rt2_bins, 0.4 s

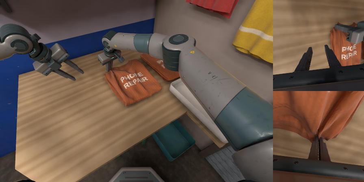R 767 190 818, 28 25 -93, -68 74 0, 3. L 587 306 931, 35 -27 -90, 50 -76 42, 44. Base. Head 0 50. Camera 132 3 1349, 64 0 -77, 0 -100 0

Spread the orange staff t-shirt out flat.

0 122 122 146 128 128 121 248 128 128 128 128 128 128 167 128 128 128 128 128
